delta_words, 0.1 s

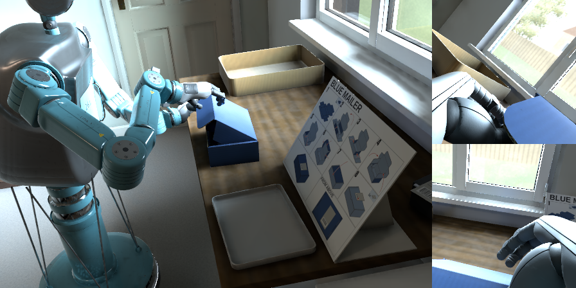R -75 518 1143, 24 77 59, 97 -25 -7, 46, tips 15 16 124, 21 77 125, 4 78 125. L -60 603 1301, 97 5 -23, -23 13 -96, 0, tips 16 -41 124, 19 -54 126, 4 -53 124. Base. Camera 1457, -5 50 86, 99 10 0

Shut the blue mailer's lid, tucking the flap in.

R right 3 away 56 tipnear 9 ccw 6 tipleft 1 close 1t500500500m500499500 L down 1 tipaway 0t498479490i500520491m500504498
